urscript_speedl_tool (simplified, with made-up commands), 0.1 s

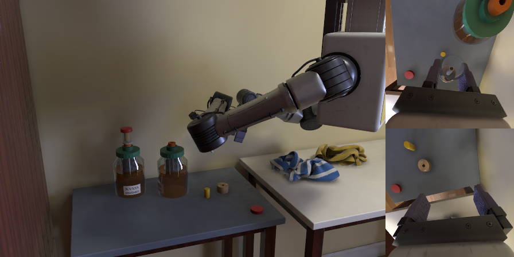R 178 508 1511, -29 96 -6, -21 0 98, 94. L 45 486 1358, -35 93 -10, -28 0 96, 39. Camera 715, 0 30 95, 100 2 0

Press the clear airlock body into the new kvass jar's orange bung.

right: speedl(in_tool([0.000, 0.000, 0.000, 0.00, 0.00, 0.00]), a=5)
right: rq_move(0)
left: speedl(in_tool([0.147, 0.048, -0.035, -0.01, 0.69, 0.02]), a=5)
left: rq_move(255)
